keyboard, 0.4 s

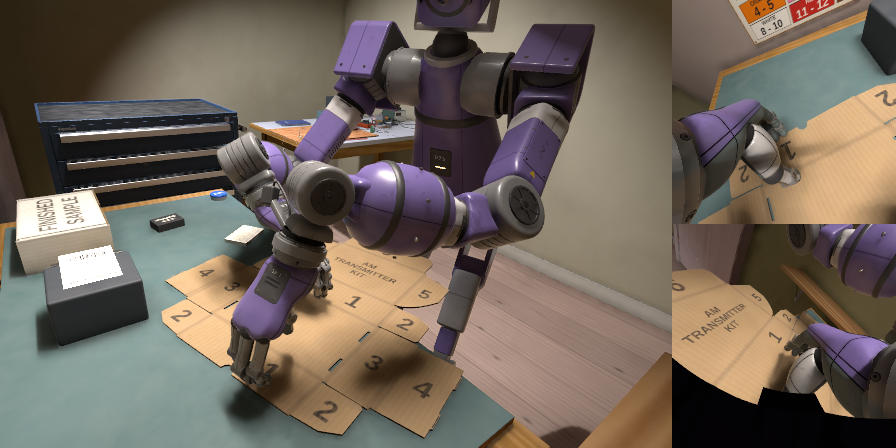R -47 370 599, 2 100 -1, 83 -2 -55, 96, tips 16 -11 123, 21 106 124, 2 108 127, -13 107 122. L -71 366 411, 6 96 27, 56 -25 79, 57, tips 15 -11 124, 21 -83 126, 4 -83 125, -12 -83 122. Base. Camera 419, 2 41 91, 100 -5 0

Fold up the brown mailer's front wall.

R> d50 r14 w53 k6 e7 l6 x1 thumb 0 -1 0 middle 2 -1 -1 L> a9 f16 s3
